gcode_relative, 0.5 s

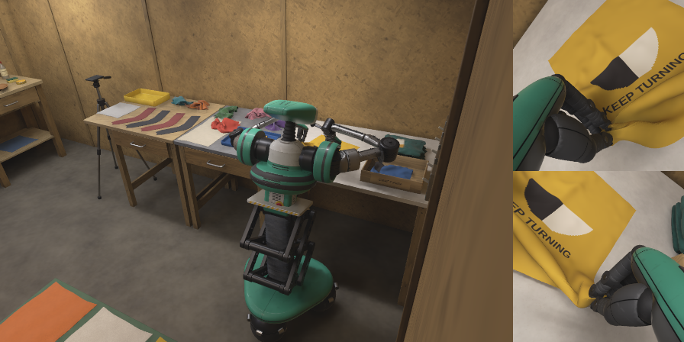R 422 -101 98, -13 10 -99, 97 -20 -15, 0, tips 12 47 123, 23 49 125, 2 48 125, -13 47 122, -27 49 110. L 527 103 83, -16 1 -99, -88 45 14, 0, tips 16 -36 125, 22 -52 126, 5 -51 126, -13 -47 122, -28 -49 109. Base. Camera -1395 -652 1164, 74 42 -53, 46 -89 -5

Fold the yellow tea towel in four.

T1 G91 G1 X-39.0 Y15.2 Z-43.8 A0.9 B6.2 C0.2 S0.0
T2 G91 G1 X-28.2 Y11.2 Z-32.6 A2.8 B5.8 C0.3 S0.0
